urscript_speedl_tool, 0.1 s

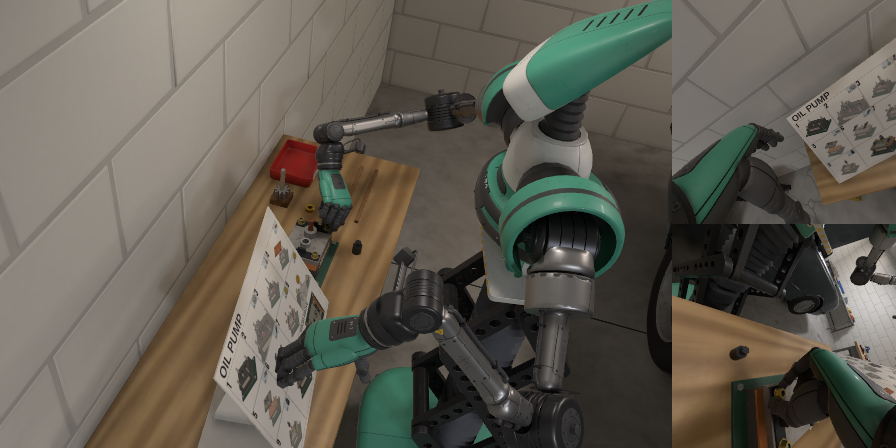R 91 1047 1155, -26 95 -17, 54 0 -84, 6, tips 20 31 125, 15 61 126, 7 44 71, -10 40 63, -21 39 57. L 69 789 554, 0 100 0, 100 0 -9, 96, tips 15 12 123, 21 -106 124, 4 -106 125, -13 -107 122, -28 -104 102. Base. Camera 1132, 7 67 74, 99 -11 0

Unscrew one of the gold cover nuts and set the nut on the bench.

speedl(in_tool([0.003, 0.003, -0.001, -0.11, 0.03, -0.31]), a=5) # right
rq_move(255) # right
set_thumb([-0.001, -0.044, 0.013]) # right
set_index([-0.006, 0.043, 0.015]) # right
set_middle([0.000, 0.000, 0.000]) # right
set_ring([0.000, 0.000, 0.000]) # right
set_little([0.000, 0.000, 0.000]) # right
speedl(in_tool([0.000, 0.000, 0.000, 0.00, 0.00, 0.00]), a=5) # left
rq_move(0) # left
set_thumb([0.000, 0.000, 0.000]) # left
set_index([0.000, 0.000, 0.000]) # left
set_middle([0.000, 0.000, 0.000]) # left
set_ring([0.000, 0.000, 0.000]) # left
set_little([0.000, 0.000, 0.000]) # left
set_base([0.000, 0.000, 0.00])
